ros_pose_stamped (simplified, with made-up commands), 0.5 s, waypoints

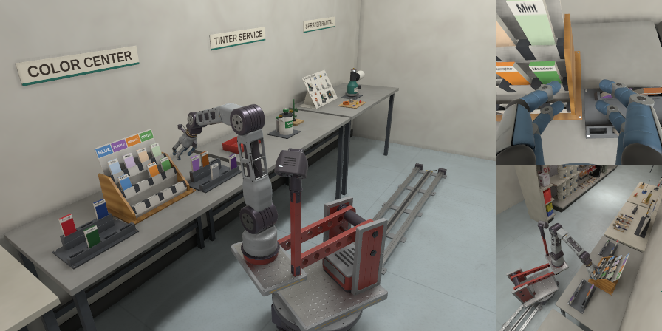R 490 -527 208, 27 -53 -81, -90 -45 0, 58, tips 18 -35 147, 18 39 147, -18 34 146, -18 -34 146. Base. Camera 873 1214 903, -36 -84 -41, -91 42 -6
pose: {position: {x: 0.4897, y: -0.5268, z: 0.2076}, orientation: {x: 0.808, y: -0.501, z: 0.265, w: 0.162}}
gripper: {position: 0.0579}
thumb: {thumb_x: 0.0182, thumb_y: -0.0354, thumb_z: 0.1466}
index: {index_x: 0.0184, index_y: 0.0386, index_z: 0.1466}
middle: {middle_x: -0.0184, middle_y: 0.0340, middle_z: 0.1464}
ring: {ring_x: -0.0184, ring_y: -0.0337, ring_z: 0.1464}
base: {forward: 0.0000, left: 0.0000, turn_left: 0.000}

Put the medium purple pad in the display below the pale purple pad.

pose: {position: {x: 0.4014, y: -0.5576, z: 0.1605}, orientation: {x: 0.788, y: -0.487, z: 0.320, w: 0.199}}
gripper: {position: 0.0541}
thumb: {thumb_x: 0.0181, thumb_y: -0.0356, thumb_z: 0.1467}
index: {index_x: 0.0184, index_y: 0.0351, index_z: 0.1466}
middle: {middle_x: -0.0184, middle_y: 0.0344, middle_z: 0.1463}
ring: {ring_x: -0.0184, ring_y: -0.0345, ring_z: 0.1463}
base: {forward: 0.0000, left: 0.0001, turn_left: 0.000}
